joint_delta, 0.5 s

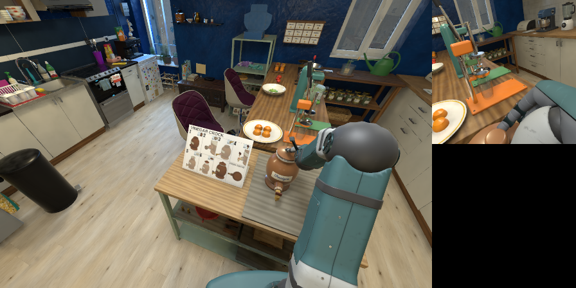R joints 23 29 114 -22 66, 664 -213 1143, 73 29 -62, 35 -94 -3, 12, tips 15 27 124, 15 64 125, 7 45 63. Torso joints 764. Base. Camera 25 173 1724, 76 0 -65, 0 -100 0

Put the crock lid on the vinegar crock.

R500507499493500488t502512497i502489497m500500500 B500500500
